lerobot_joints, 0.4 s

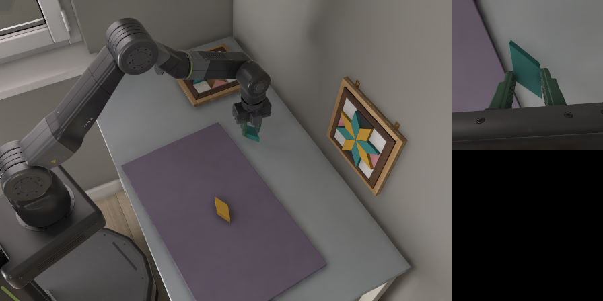R joints 14 60 55 -1 65 -79, 680 -219 71, -1 -1 -100, 91 -41 0, 34. Torso joints 433. Base. Camera 1 -828 1169, 41 44 -80, 73 -69 0
{"j1.pos": 13.6, "j2.pos": 60.0, "j3.pos": 54.9, "j4.pos": -0.5, "j5.pos": 65.2, "j6.pos": -79.2, "grip.pos": 30, "t1.pos": 433.3, "forward.pos": 0.0, "left.pos": 0.0, "turn_left.pos": 0.0}

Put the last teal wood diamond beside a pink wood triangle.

{"j1.pos": 2.8, "j2.pos": 63.0, "j3.pos": 48.4, "j4.pos": -0.3, "j5.pos": 68.8, "j6.pos": -71.7, "grip.pos": 0, "t1.pos": 433.3, "forward.pos": 0.0, "left.pos": 0.1, "turn_left.pos": 0.0}
